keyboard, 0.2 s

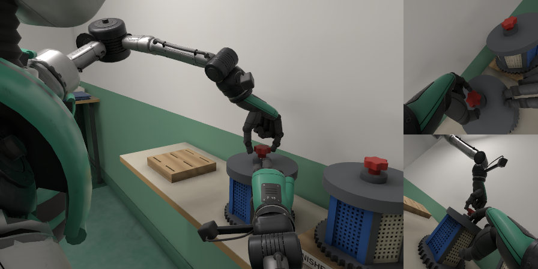R 126 294 568, 15 55 82, 9 -83 54, 70, tips 15 4 125, 24 89 125, 6 89 125, -10 40 66, -21 39 59. L 145 228 671, -2 100 -1, -97 -2 -26, 29, tips 15 -17 124, 15 -77 125, 6 -43 74, -10 -40 66, -22 -39 59. Base. Camera 413, 0 28 96, 100 1 0

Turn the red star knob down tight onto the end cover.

R> x15 L> r1 i1 q24
